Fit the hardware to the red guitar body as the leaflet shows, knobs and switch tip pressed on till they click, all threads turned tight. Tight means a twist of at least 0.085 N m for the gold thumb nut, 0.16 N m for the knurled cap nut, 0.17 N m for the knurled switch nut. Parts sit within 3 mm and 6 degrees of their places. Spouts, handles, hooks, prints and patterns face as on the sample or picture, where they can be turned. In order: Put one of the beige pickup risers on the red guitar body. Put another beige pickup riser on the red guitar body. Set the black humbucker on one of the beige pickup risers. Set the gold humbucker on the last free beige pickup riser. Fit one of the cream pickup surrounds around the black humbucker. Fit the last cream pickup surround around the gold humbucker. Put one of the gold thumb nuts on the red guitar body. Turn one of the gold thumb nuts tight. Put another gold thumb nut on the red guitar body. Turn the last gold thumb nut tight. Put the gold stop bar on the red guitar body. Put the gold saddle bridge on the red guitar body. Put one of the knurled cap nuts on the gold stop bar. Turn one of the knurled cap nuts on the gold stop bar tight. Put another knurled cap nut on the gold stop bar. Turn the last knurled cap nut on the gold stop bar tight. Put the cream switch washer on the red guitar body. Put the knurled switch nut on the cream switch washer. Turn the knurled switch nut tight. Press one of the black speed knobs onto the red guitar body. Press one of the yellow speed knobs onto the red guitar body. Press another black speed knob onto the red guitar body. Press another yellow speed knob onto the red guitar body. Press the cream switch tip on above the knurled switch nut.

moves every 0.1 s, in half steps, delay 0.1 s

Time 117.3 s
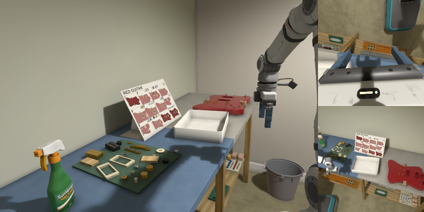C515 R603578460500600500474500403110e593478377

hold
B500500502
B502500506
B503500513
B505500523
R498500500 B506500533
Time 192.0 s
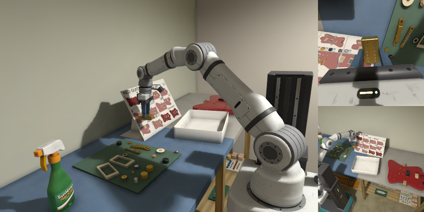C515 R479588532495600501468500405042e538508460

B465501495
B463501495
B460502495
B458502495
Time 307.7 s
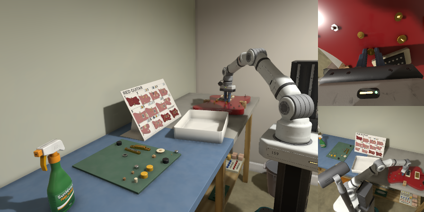C515 R629610666500600500446500584020e642520579

R500502500500618500500
R500502500500620500500
R500502500500620500500
R500502500500620500500
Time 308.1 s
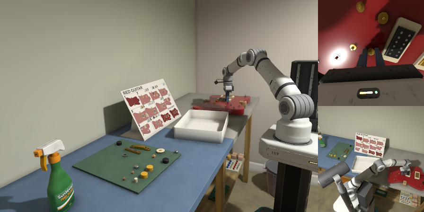C515 R629610666500600500526500597020e642520579

R500502500500620500500
R500502500500612500500
R500502500500572500500
R500502500500530500500
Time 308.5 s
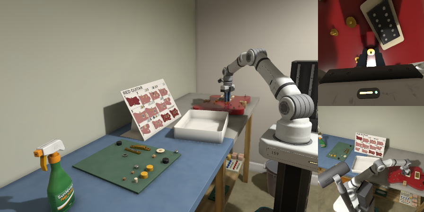C515 R629610666500600500589500546020e642520579

hold
hold
R500502500500500500510
R500502500500500500505
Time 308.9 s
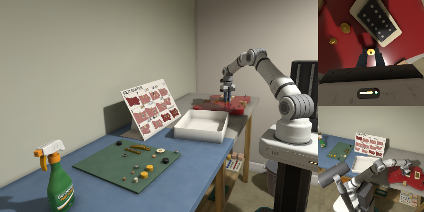C515 R629610666500600500594500534020e642520579

hold
hold
R500498500502490500500
R500498500500452500500
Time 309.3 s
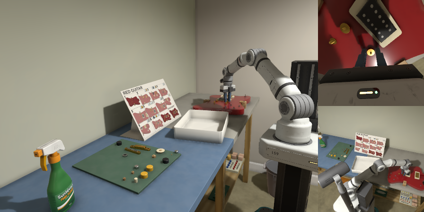C515 R629610666500600500594500534025e642520580

R500498498500410500500
R500500498500386500500
R500500500500382500500
R500500500500380500500
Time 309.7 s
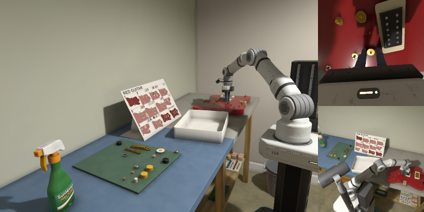C515 R629610666500600500556500583025e642520579

R498500500500380500500
R500500498500380500500
R500500498500380500500
R500500500500380500500
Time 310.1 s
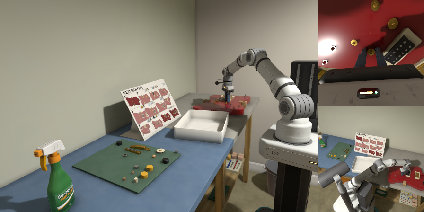C515 R629610666500600500476500597025e642520579

R500498500500382500500
R500498500500382500500
R500500500500380500500
R500500500500380500500
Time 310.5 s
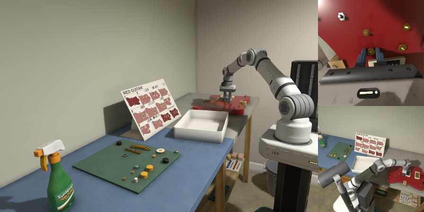C515 R629610666500600500412500547025e642520579

R500500500500380500500
R500500500500380500500
R500500500500380500500
R500500500500382500500
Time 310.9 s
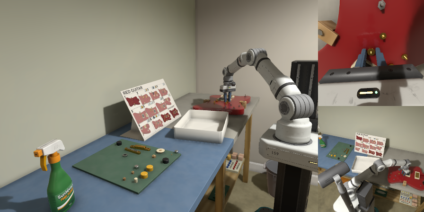C515 R629610666500600500406500465025e642520579

R500498498500382500500
R500500498500380500500
R500500500502380500500
R498500500502380500500
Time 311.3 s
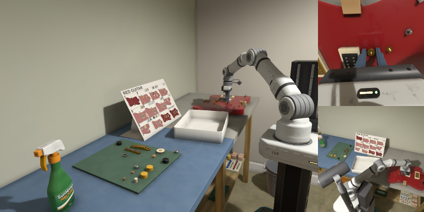C515 R629610666500600500463499407025e642520579

R500498500500380500500
R500498500500380498500
R500500500500382500500
R498500498500380500500
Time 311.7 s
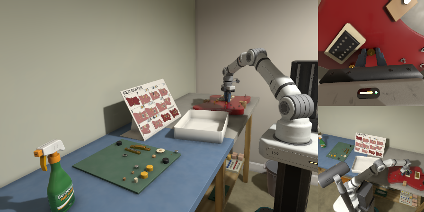C515 R629610666500600500545500411025e642520579

R500500500500380500500
R500500500500380500500
R500500500500388500500
R500500500500428500500
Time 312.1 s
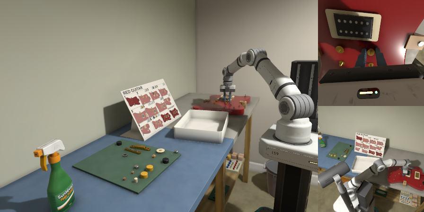C515 R629610666500600499596500473025e642520579

R500498500502470500490
hold
hold
hold
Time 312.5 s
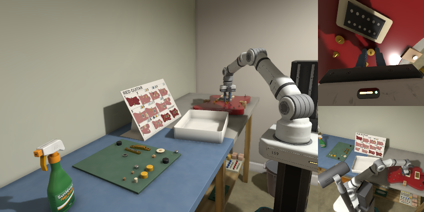C515 R629610666500600500600500496020e642520579

hold
hold
R500500500498508500494
R500500500498548500500
R500500500500590500500
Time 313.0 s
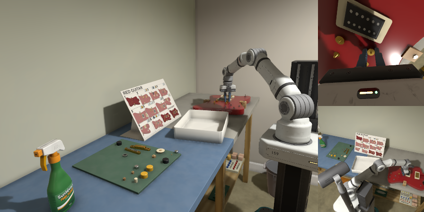C515 R629610666500600500600500491020e642520579

R500500500500614500500
R500500500500618500500
R500500500500620500500
R500500500500620500500
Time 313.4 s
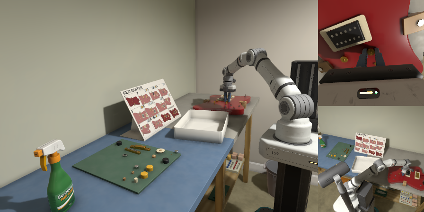C515 R629610666500600500564500423020e642520579

R500500500500620500500
R500500500500620500500
R500500500500620500500
R500500500500618500500
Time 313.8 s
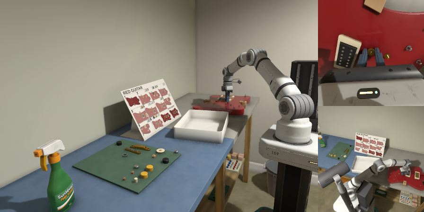C515 R629610666500600500485500401020e642520579

R500500500500618500500
R500500500500620500500
R500500500500620500500
R500500500500620500500
